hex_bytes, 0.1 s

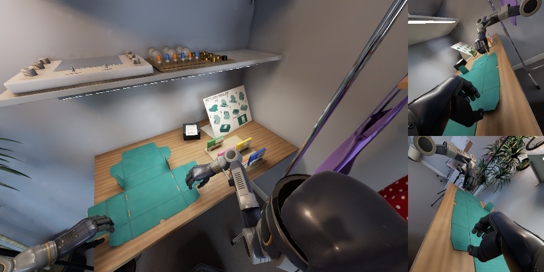R -42 606 348, -34 94 -6, -92 -34 -18, 26, tips 15 26 125, 21 67 125, 4 67 125, -12 68 122, -28 70 109. L -364 606 152, 21 94 27, -58 34 -74, 26, tips 15 -27 124, 21 -67 125, 4 -68 126, -12 -68 122, -28 -70 109. Base. Camera 651, 0 64 77, 100 0 0

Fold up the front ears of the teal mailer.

800800800800800800B97800800800800800800800800800800800800800800800801803808800800800BC5800800800800800800800800800800800800800800800800800800
